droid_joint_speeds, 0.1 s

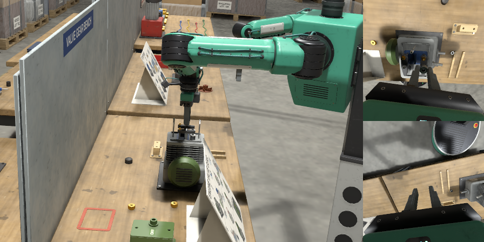R joints 86 70 -93 123 -95 85 -147, 463 -333 325, -1 1 -100, -36 93 1, 28. L joints 91 27 -113 104 -94 68 -87, 530 79 234, -1 0 -100, 27 -96 0, 20. Torso joints 781. Base. Camera -214 1908 933, 36 -87 -34, -91 -40 6

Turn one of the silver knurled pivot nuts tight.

[-0.03, 0.00, -0.02, -0.01, -0.04, -0.04, 0.00, 0.74, 0.06, -0.04, -0.14, -0.02, 0.05, -0.13, -2.10, 1.00, 0.021, 0.000, 0.000, 0.00]
